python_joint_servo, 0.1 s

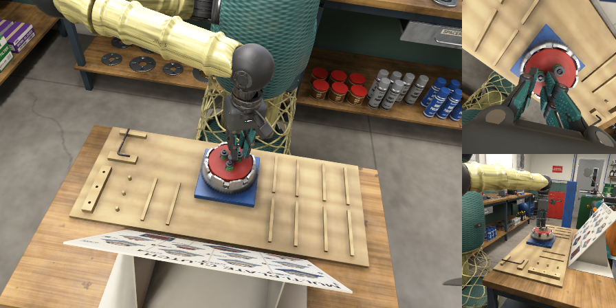R joints 115 25 83 106 -68 -89 -131, 641 50 125, 0 -1 -100, 49 -87 1, 17. Torso joints 471. Camera 1171 104 752, -62 -8 -78, -23 97 8
arm.servo_j([2.001, 0.445, 1.454, 1.845, -1.179, -1.546, -2.285])
arm.gripper.move(0.017)
torso.move(0.471)

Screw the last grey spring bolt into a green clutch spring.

arm.servo_j([2.002, 0.443, 1.454, 1.844, -1.179, -1.545, -2.284])
arm.gripper.move(0.000)
